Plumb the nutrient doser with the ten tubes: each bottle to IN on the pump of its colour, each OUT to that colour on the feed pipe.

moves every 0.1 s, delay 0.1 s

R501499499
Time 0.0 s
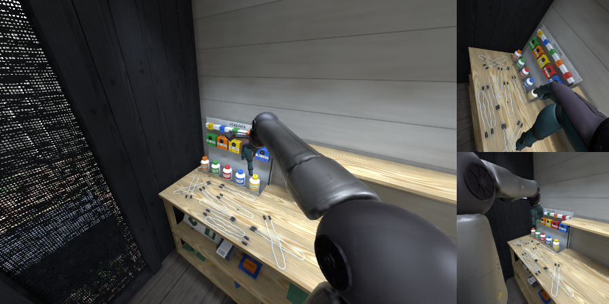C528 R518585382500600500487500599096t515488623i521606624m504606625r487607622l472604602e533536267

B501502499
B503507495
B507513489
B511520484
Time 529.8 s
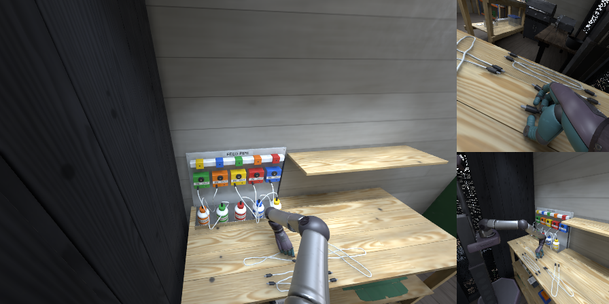C528 R587730377534594505516500401013t517527606i517566608m507544574r490540566l479539560e575626335

R500502499
R500502499
R500502499
hold
R500499499
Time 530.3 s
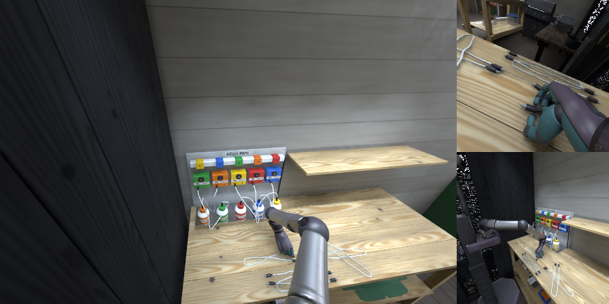C528 R587730377533594505515500401013t517527606i517566608m507544574r490540566l479539560e575627335

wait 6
Rt500505500i500495500
hold
Ri501495500
Ri501495500
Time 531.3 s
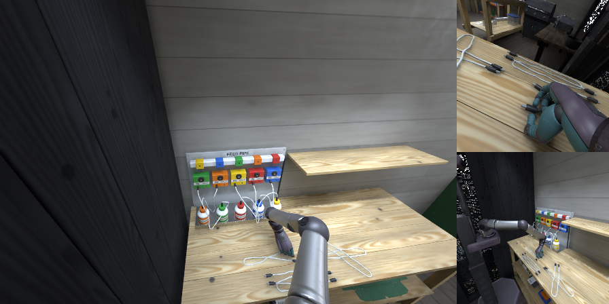C528 R587730377533594505515500401007t517531606i518562608m507544574r490540566l479539560e575626335

Rt500501500i501495500
Rt500502500i500495500
Rt500499500i500499500
Rt501507497i501493496m500500499r500500498l500501499
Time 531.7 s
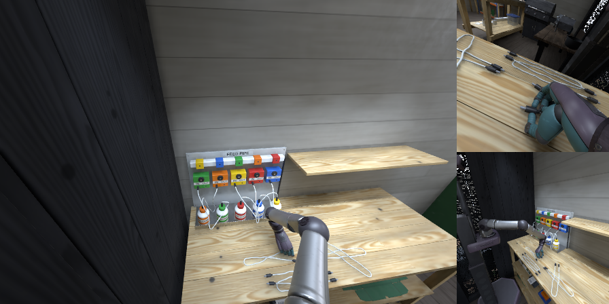C528 R587730377533594505515500401004t517532607i518558608m507544574r490540566l479539560e575626335

Rt502515491i503486490m500500497r500500497l500500497
Rt503521488i504481487
R500498499i504483488m500500497r500500497l501500497
R500492499t502520489i503481488m500500497r500500497l501501497
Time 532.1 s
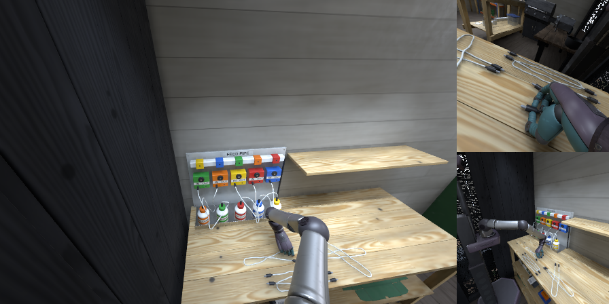C528 R587730377533594505515500401001t518534605i519557606m507544571r490540563l479539557e575626335

R500485499m500500497
R500473499i504481488m500500497r500500497l500500498
R500465499t503520488m500500497l500500498
R499470499m500500497r500501497l500500498
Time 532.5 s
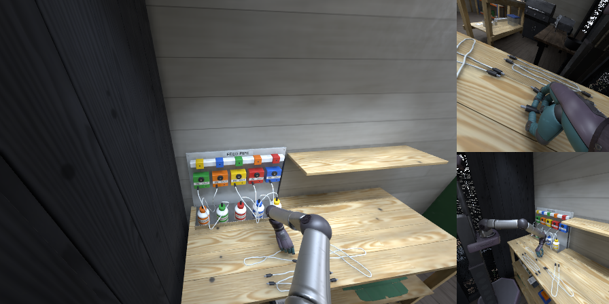C528 R587725377533594505515500401001t517535606i519557607m507544568r490540560l479540554e575623335

hold
Rm500500497r500501498l500501498
R500498499
Rm500501498r500501498
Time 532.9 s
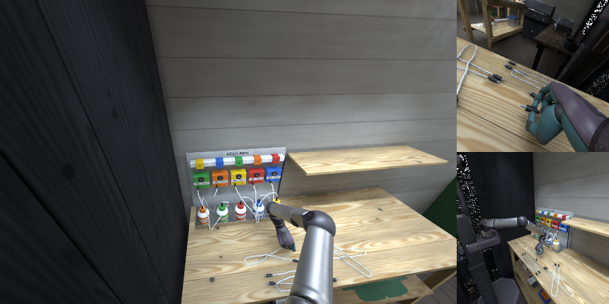C528 R587719377533594505515500401000t518535606i519557607m507544564r490541558l479540552e577617334

hold
R497489499501502500500
R491470500504505500500r499502499l500501500e506479494
R487458500506510500500
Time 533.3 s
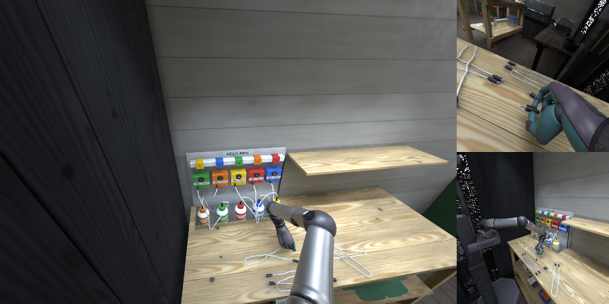C528 R586717377533594505514501401001t518535606i519557607m507545563r490542556l478541551e577616334

R488458500506516500500
R490465500505521500500
R491471501505523500500
R491473500505524499500
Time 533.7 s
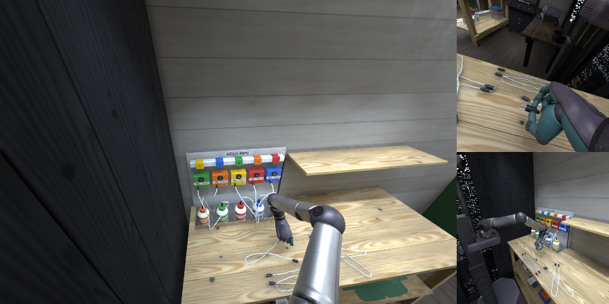C528 R582704377535594505496507400001t518535606i519557607m507545563r490543556l478542551e579608331

R491473500505524498500
R491472500504524498500
R491472500504524498500e504489494
R491472501504524498500e505490493
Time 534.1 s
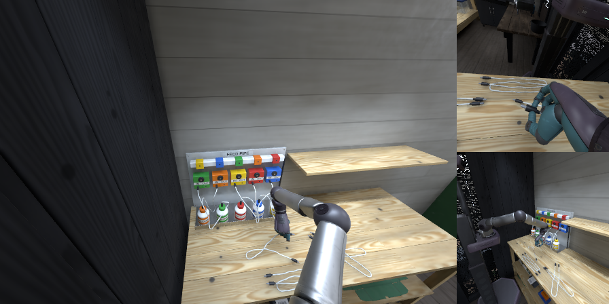C528 R580695377538593500469513406001t518535606i519557607m507545563r490543556l478542551e580603329

R491473501505524498500
R491473501504524497500
R490473501504524497500
R490473500503524497500
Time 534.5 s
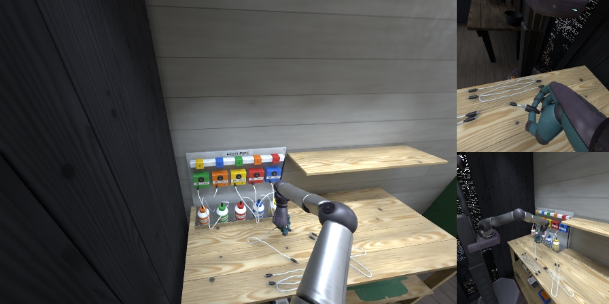C528 R577686378540592494444519419001t518535606i519557607m507545563r490543556l478542551e582599327

R491473501504524496500
R491473500503524496500
R490473501503524496500
R490473501503524496500
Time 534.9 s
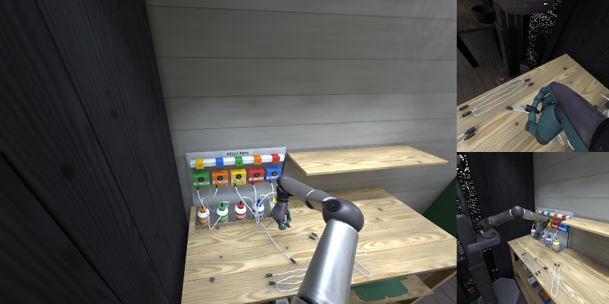C528 R574677378541590486425525438001t518535606i519557607m507545563r490543556l478542551e582593324

R490473501502524496500
R490473501502524495500e501486492
R490473501502524495500
R491473501501524495500
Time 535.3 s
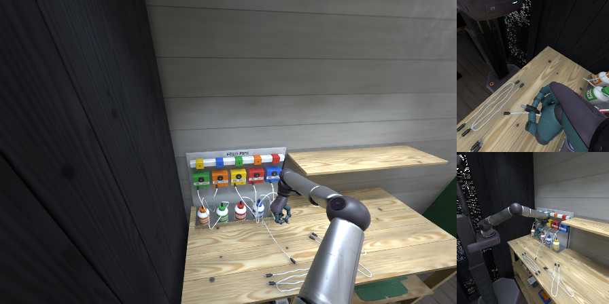C528 R570669378541588477413530462001t518535606i519557607m507545563r490543556l478542551e582588322

R491474501501524495500
R490474501501524495500
R490474501500524495500
R490473501500523495500
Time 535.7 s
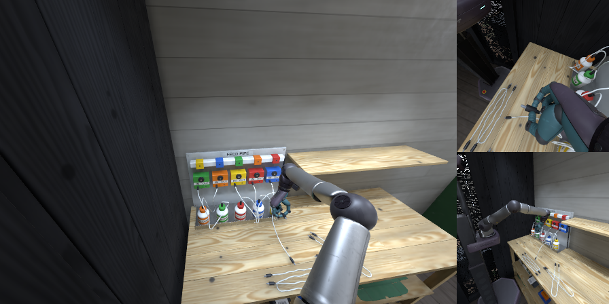C528 R567660379538586467408536488001t518535606i519557607m507545563r490543556l478542551e581582319

R491473501500523495500
R490473502500524495500
R491473501499524496500
R491473501498524496500
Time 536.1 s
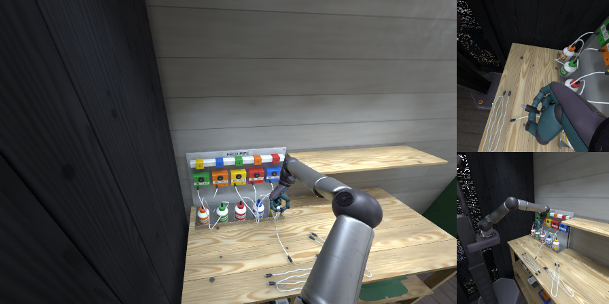C528 R564651379533584457410542513001t518535606i519557607m507545563r490543556l478542551e579576316

R491473501498524496500
R491473501498524495500
R491474501498524495500
R491474501497524495500
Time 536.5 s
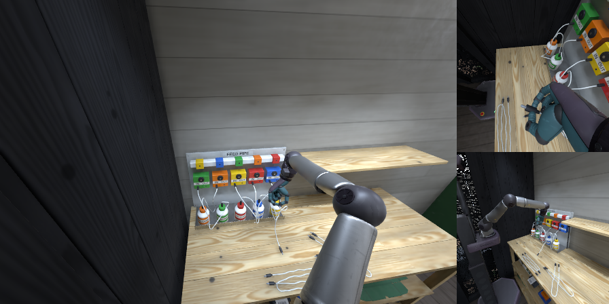C528 R561642380523581447419547536001t518535606i519557607m507545563r490543556l478542551e576571314

R491474501497524496500
R492473501497524496500e493489493
R492473500497524497500
R492473500496524497500
